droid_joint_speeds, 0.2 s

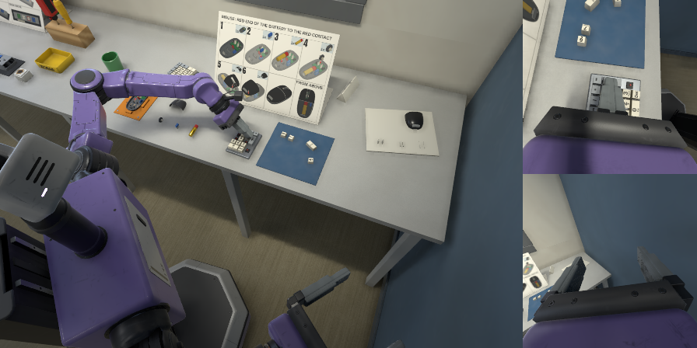R joints 0 77 -118 136 48 87 6, 408 -367 442, 100 3 -7, 3 -100 6, 94. L joints 116 82 58 113 99 54 -50, 515 279 46, 39 -54 -75, -82 -58 -1, 0. Torso joints 614. Camera 281 -379 915, 19 49 -85, 88 -47 -6

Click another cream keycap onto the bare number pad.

[0.01, -0.03, 0.03, 0.01, 0.01, 0.03, -0.04, 0.00, 0.14, -0.04, 0.06, 0.07, -0.19, 0.07, 0.38, 1.00, 0.000]
